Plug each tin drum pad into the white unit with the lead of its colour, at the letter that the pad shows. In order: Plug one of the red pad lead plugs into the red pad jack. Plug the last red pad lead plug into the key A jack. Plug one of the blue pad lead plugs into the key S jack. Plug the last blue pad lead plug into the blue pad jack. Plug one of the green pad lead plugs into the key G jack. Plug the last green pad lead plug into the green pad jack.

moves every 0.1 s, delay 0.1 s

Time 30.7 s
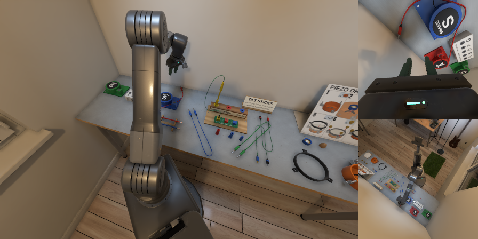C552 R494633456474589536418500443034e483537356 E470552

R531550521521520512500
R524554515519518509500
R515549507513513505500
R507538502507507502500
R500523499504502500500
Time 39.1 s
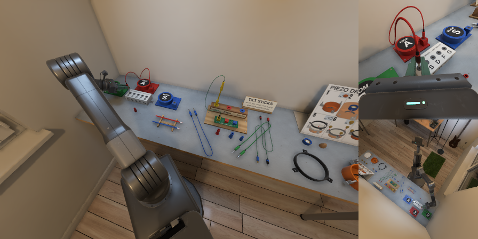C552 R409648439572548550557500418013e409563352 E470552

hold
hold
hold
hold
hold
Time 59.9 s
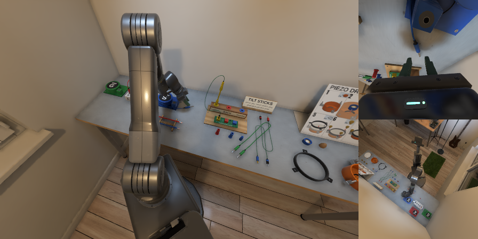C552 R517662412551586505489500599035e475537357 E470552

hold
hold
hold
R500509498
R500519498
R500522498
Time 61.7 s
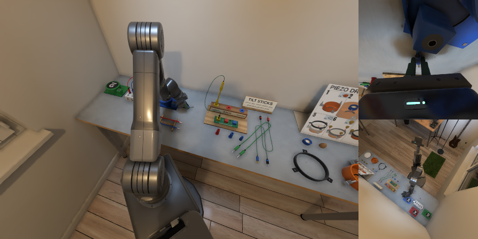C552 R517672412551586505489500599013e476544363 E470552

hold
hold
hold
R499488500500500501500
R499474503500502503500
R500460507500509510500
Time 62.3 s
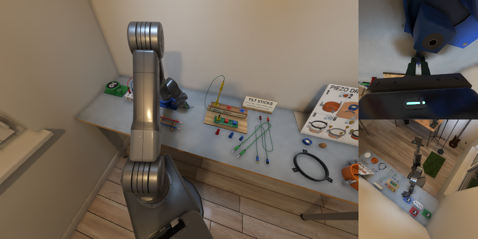C552 R517669412550586505490500599013e475540360 E470552

R500455510500515518500
R499455513500518523500
R497458514502518524500
R496462514504518525500
R496464514505518524500
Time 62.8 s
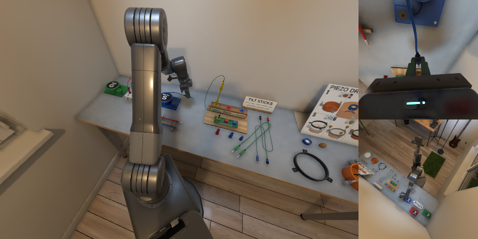C552 R516647418517599498518499598013e482532350 E470552

R495466514507518523500
R493468514509518523500
R490469513510518522500
R487471512512518521500
R480475509513518521500
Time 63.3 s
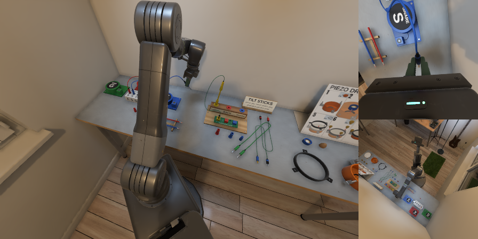C552 R512630427477596514550499587013e490528343 E470552

R474481503514518520500
R470493494516518519500
R469506486517518518500
R473518479518518516500
R479526476518518514500
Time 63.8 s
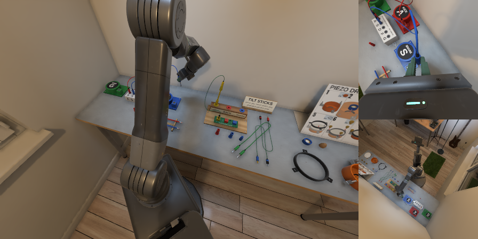C552 R498626425457574551576500565013e490520332 E470552

R485532475517516512500
R490535477515513510500
R494536482509508505500
R497534487504504502500
R497524492
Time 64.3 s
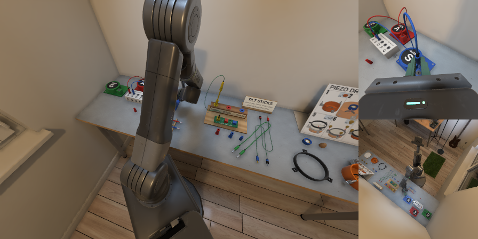C552 R492643415461551577589500545013e501527338 E470552

R498512496
R499504498
hold
hold
hold
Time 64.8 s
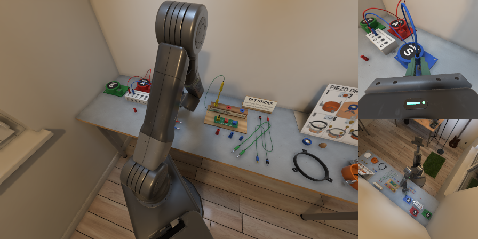C552 R492648414461551577589500545013e503529340 E470552

R499504499
R499509499
R500511500
R500510500
R499511499
R499512498
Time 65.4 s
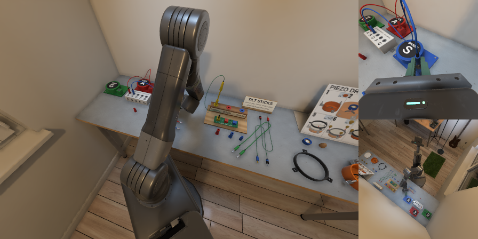C552 R492653414461551577589500545013e505533344 E470552

R499514498
R499517498
R500519498
R500519498
R500514498
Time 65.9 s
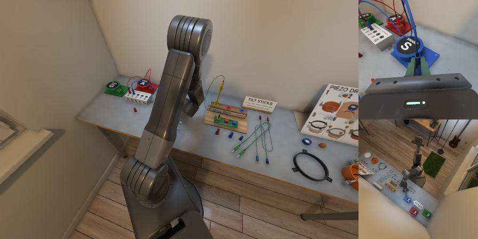C552 R492659415461548578589500545013e509538349 E470552

R500512498
R500506498
R500501498
R500500497
hold
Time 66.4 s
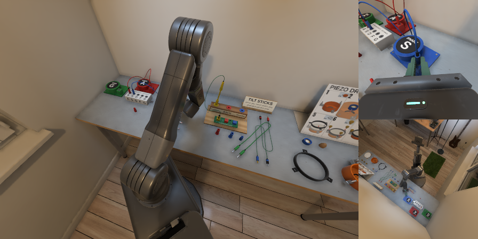C552 R492659414461549578589500545013e508537348 E470552

hold
R500499499500500500500
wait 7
R499499499500500500512
hold
hold
hold
hold
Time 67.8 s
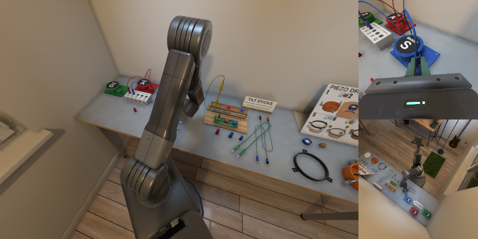C552 R492659414461550577589500545018e508537348 E470552

hold
R500500499
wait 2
R500498498
R503491491499500498500
R507481482499500498512
R511467473499500499500
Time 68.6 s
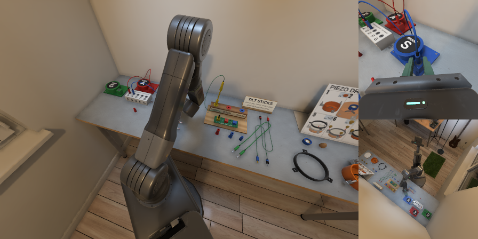C552 R493656412461551577589499545025e507533343 E470552

R516456468497500498500
R520452466492500496500
R524453467487499493500
R530456470483500491500
R536459472480502490500
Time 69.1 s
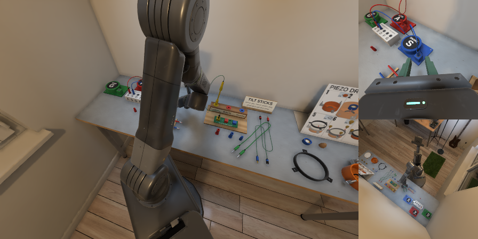C552 R503634395465564569589499546037e492513314 E470552

R544464474480509491500
R549469476482518492500
R551475479484527495500
R551481482486533497500
R551488485488536498500
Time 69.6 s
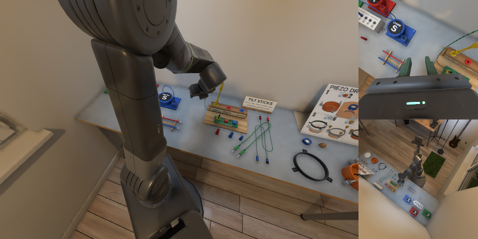C552 R528617382491586550598501517037e483508299 E470552

R549492488488537500500
R547496490489537502500
R547499492489537502500
R545502493490537504500
R543503495491537506500
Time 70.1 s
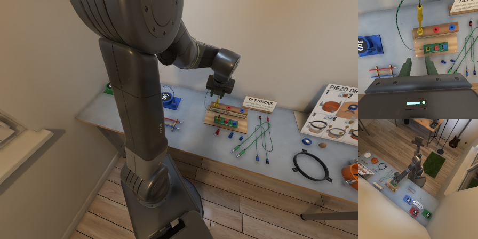C552 R554614376515595528588500452037e489511307 E470552

R542505496491536507500
R540506496492536508500
R539507496493536510500
R538507497494535512500
R537508498496535513500
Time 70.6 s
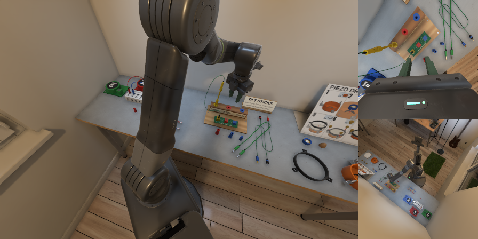C552 R576617374509600504539500408037e507520322 E470552

R536509499498535513500
R536510499499534514500
R536511500501534515500
R536512500504534516500
R535512501506533515500
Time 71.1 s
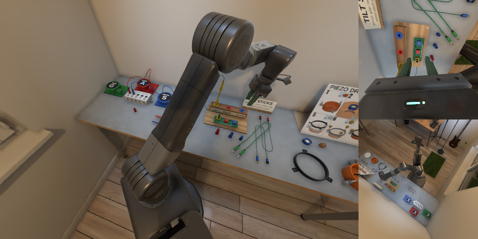C552 R596623374483598504475500403037e531537328 E470552

R535513501508533514500
R535515502509534513500
R536516503509535510500
R538518505509535507500
R539519506510536505500
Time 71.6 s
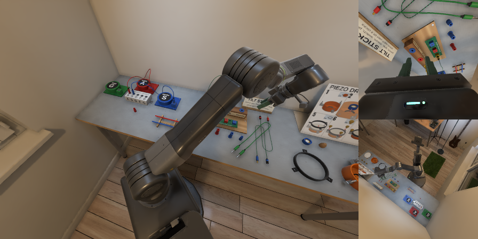C552 R616631375472590534422500437037e549552324 E470552

R540522506511536504500
R540525508512536503500
R540528510513536501500
R540534513513535499500
R539537514512533498500
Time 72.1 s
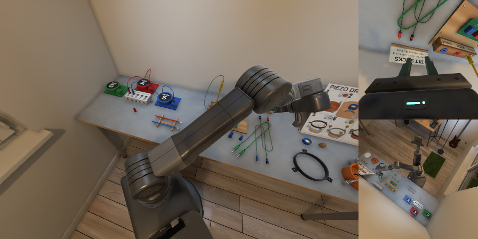C552 R638645380499578563400500499037e557560320 E470552

R529537513509525498500
R517531510505515498500
R506520507502507498500
R501510503
hold
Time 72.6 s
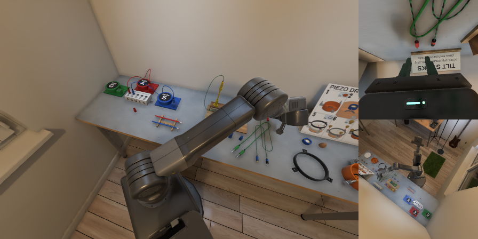C552 R649660385522570568405500530037e560568322 E470552

R499500500
hold
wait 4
R498500501
hold
hold
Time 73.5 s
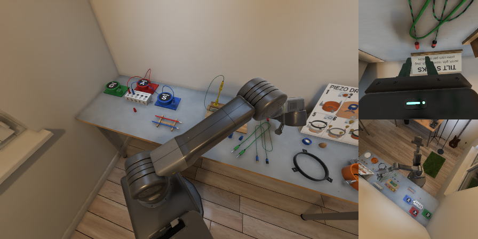C552 R649661385522570568405500530037e560568322 E470552

R499499500
hold
R500503501500500500490
R501512502499500500500
R500518502
R499519501
R499515500
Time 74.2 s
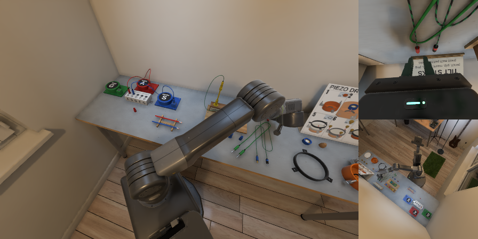C552 R650667385522570568405500530027e562573323 E470552

R499510500500501500500
R499505500
R499502500500500500500
hold
R499499500
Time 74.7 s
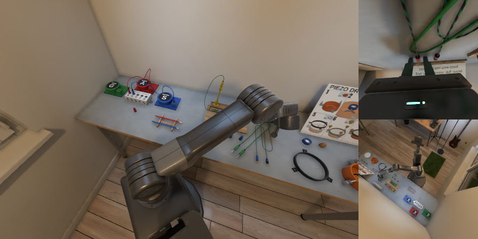C552 R650671385522571567405500531027e563575324 E470552

R499499500500500500474
hold
R499499500
hold
hold
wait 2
